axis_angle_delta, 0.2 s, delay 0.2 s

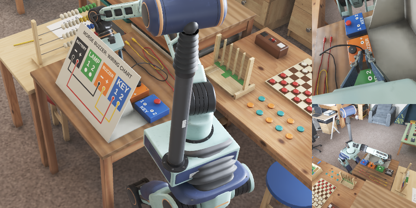R 469 74 784, -62 -11 -77, -17 99 -1, 11. Base. Camera -929 705 2110, 63 -36 -69, -46 -89 4

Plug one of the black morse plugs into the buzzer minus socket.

position: 0.0 -0.1 -1.0; rotation: 0.03 -1.00 -0.04 0.5; gripper: 0.0
base: 0.0 0.0 0.0
